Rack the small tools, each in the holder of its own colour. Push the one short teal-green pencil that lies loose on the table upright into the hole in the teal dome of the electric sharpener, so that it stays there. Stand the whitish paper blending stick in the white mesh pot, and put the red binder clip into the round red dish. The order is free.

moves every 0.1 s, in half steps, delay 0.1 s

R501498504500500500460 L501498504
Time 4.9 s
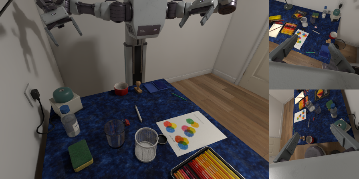C534 R427541405554564445417530453104e386511505 L568529423443561445444520580104e651508499

R515512499501500502460
R537532492503502503460
R562554484504504507460
R578568480508504510460
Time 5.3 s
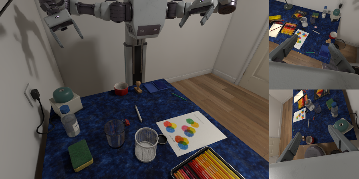C534 R434548403552566446416529455079e386513502 L568528423443561445444520580104e651508499

R586574480508504512460
R588576479509506514468
R588576479511506515500
R588578479512506517500
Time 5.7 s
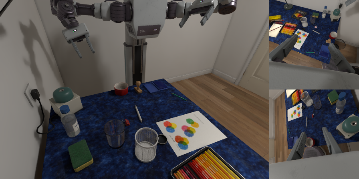C534 R449561398544573448412524459048e386513491 L568529423443561445444520580104e651508499

R585578478512508517500
R586578480512508517500
R586576480512508517500
R588576479510508518500
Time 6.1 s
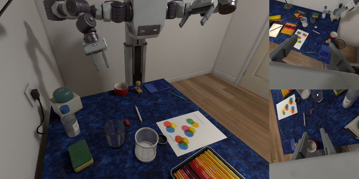C534 R467578394533582454408517465038e391516463 L568529423443561445444520580104e651508499

R585574478509508516500e596546356
R586576480511506515500e604536370
R586576480511506515500e615520382
R584578480509506516500e623512396
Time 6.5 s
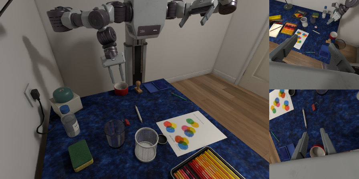C534 R484594389522589459405510471038e409525435 L568529423443561445444520580104e651508499

R582578479509506514500e625500412
R574578482508506512500e618508431
R558570483506504511500
R539558489503502508500
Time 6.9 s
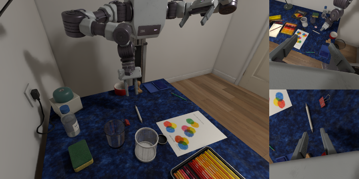C534 R500610384511593465403502476038e433526416 L569529423443561445444520580104e651508499

R519538494501502504500
hold
L499498503
hold
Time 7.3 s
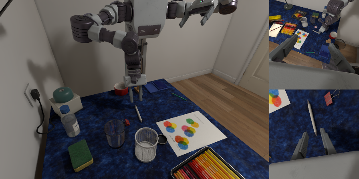C534 R504617382508594466403499477038e442531412 L568529423443561445444520580104e651508499

hold
hold
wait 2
R499496504
hold
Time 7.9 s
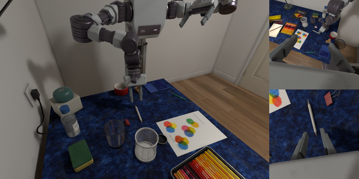C534 R504617382508594466403500477038e442531412 L569529423443561445444520580104e651508499

hold
hold
R499516498500500500483
R501534496
R500546494
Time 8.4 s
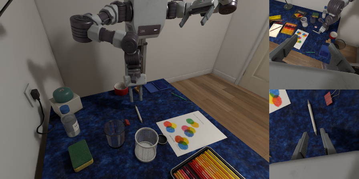C534 R504619382508594466403500477034e442533413 L569529423443561445444520580104e651508499

R502546493499500498500
R503540495
R501532497
R502516499
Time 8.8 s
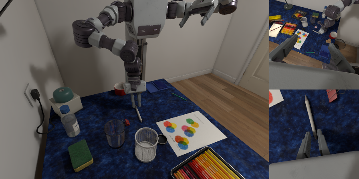C534 R504627381508594466403500477021e443537413 L569529423443561445444520580104e651508499

R500506500
hold
hold
R500500500500500500487
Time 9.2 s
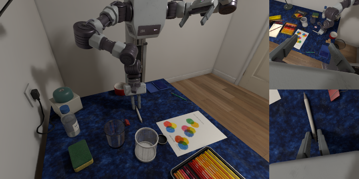C534 R504629380508593465403500477021e443538413 L569529423443561445444520580104e651508499

hold
hold
hold
hold
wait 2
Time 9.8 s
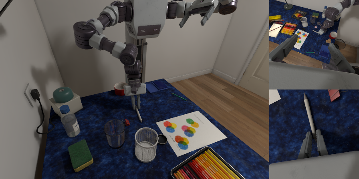C534 R504630380508594466403500477012e443538413 L569529423443561445444520580104e651508499

hold
hold
R499498503500500500497
hold
hold
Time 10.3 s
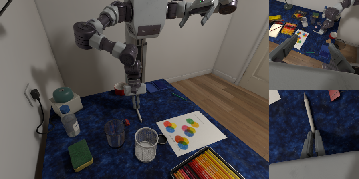C534 R504630380508594466403500477009e443538413 L569529423443561445444520580104e651508499

hold
hold
R501474502499504498500
R502448499498510494500
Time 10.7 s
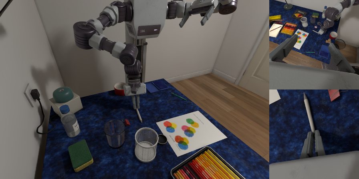C534 R504630380508594466403500477008e443538413 L569529423443561445444520580104e651508499

R503428491497526486500
R504424482497542478500e487464498
R505426471497552472500
R507434464497554472500
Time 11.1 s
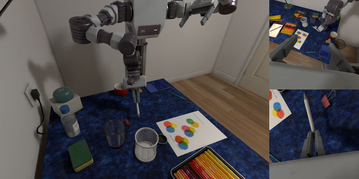C534 R505615377511592462401512498008e440533413 L568529423443561445444520580104e651508499

R508442460498554469500
R507446458497554467500
R507452458499554466500
R509454457499554465500
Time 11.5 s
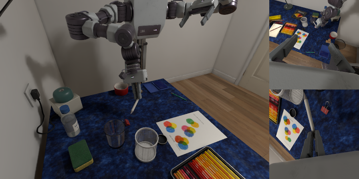C534 R506604369516588455412533534008e438529414 L569529423443561445444520580104e651508499

R509456457499552465500
R507458458500550462500
R506460456502550461500
R506464456502550461500
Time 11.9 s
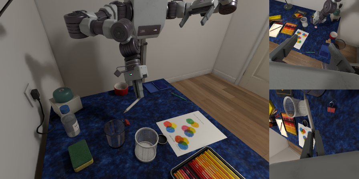C534 R508596360521584449441552562008e437528414 L569529423443561445444520580104e651508499

R508464455502550461500
R510464454503548459500
R508466455503548457500e500502500
R508466455504548456500
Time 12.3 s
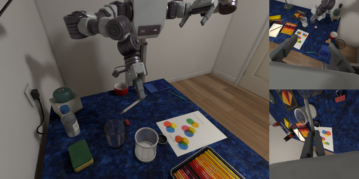C534 R510589350525579443483561577008e436528415 L569529423443561445444520580104e651508499

R508466453504546456500
R510466453506544456500
R509468451506542456500
R508468449506542456500
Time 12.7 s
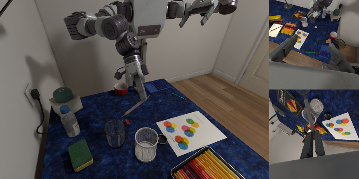C534 R511582340529573438527556578008e437529415 L568529423443561445444520580104e651508499

R510470446506542454500
R511468446508542453500
R511470444510540453500
R510472440510538453500
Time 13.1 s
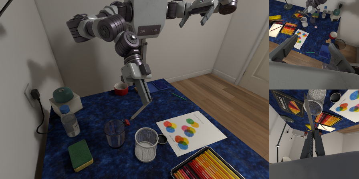C534 R513577328532567433565536567008e440532414 L568529423443561445444520580104e651508499

R510476435508536453500
R508482436507532458500
R508494449506524466500e535512491
R506506466504516475500e525510494
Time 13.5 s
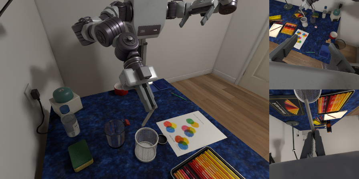C534 R515573315536560429586508550008e446534412 L568529423443561445444520580104e651508499

R503508484502508487500
hold
hold
hold
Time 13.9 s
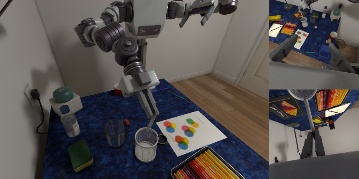C534 R516574311537559428589500545008e449536411 L568529423443561445444520580104e651508499

hold
hold
R501498504
hold
hold
R501496504
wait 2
R501524502
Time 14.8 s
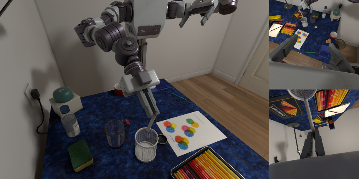C534 R516574312537559428589500546008e448536411 L568529423443561445444520580104e651508499

R499550503499502498500
R499572503
R498572501
R501574502
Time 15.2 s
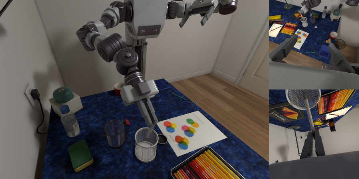C534 R516585311537558427589500545008e449540412 L568529423443561445444520580104e651508499

R501574504
R501566504
R499552503
R499528503
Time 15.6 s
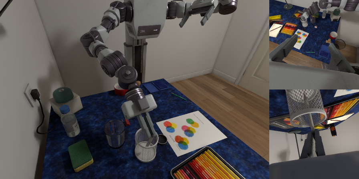C534 R516599311537558427589500545008e451548413 L569529423443561445444520580104e651508499

R499508504500500500511
hold
hold
hold
